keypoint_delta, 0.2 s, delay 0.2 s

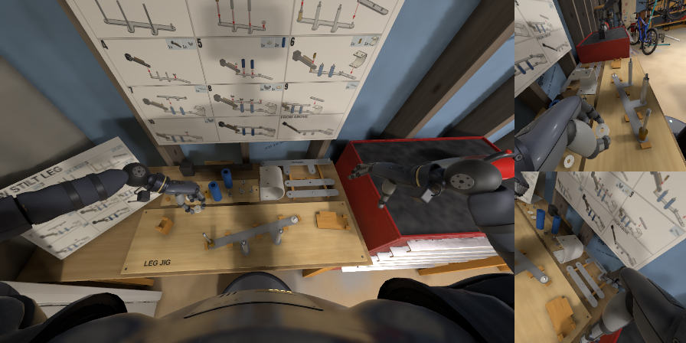R 344 471 276, -9 100 -1, -46 -3 89, 96, tips 15 -12 123, 21 106 124, 4 106 125, -13 107 122, -28 104 102. L -219 584 263, 22 91 -35, -89 3 -46, 12, tips 15 -28 124, 16 -65 125, 7 -45 63, -10 -42 56, -22 -42 51. Base. Camera 721, 0 80 59, 100 0 0

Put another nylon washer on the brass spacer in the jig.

R500500500t500500500i500500500m500500500r500500500l500500500 L541471429498499501479499486t501489497i501510497m500500500r500500500l501501501 B500500500
